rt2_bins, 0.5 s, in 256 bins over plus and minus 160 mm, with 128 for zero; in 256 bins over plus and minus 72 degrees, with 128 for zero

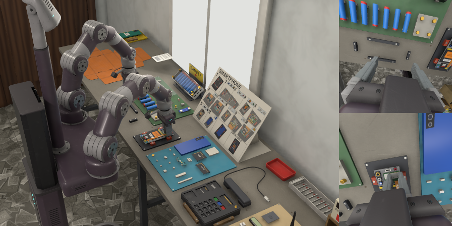R 486 78 31, 11 0 -99, 1 -100 0, 19. L 406 349 135, 0 0 -100, 0 -100 0, 94. Base. Camera -308 -1447 1354, 38 72 -58, 89 -46 0

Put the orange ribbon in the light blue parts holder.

0 128 128 129 128 128 128 255 128 128 128 128 128 128 0 128 128 128
